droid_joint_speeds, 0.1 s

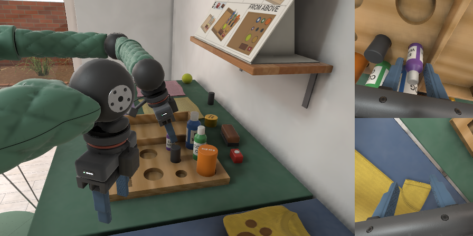R joints 98 88 -89 120 -86 97 -117, 574 -554 131, 0 0 -100, 50 86 0, 54. L joints 88 5 -88 93 68 -90 87, 754 -246 74, 34 0 -94, 1 100 0, 37. Torso joints 525. Base. Camera 587 -893 460, 24 86 -44, 97 -25 4

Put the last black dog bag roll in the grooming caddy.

[0.00, 0.00, 0.00, 0.00, 0.00, 0.00, 0.00, 0.51, 0.09, 0.00, 0.12, 0.09, 0.10, -0.15, 0.04, 0.66, 0.001, 0.000, 0.000, 0.00]
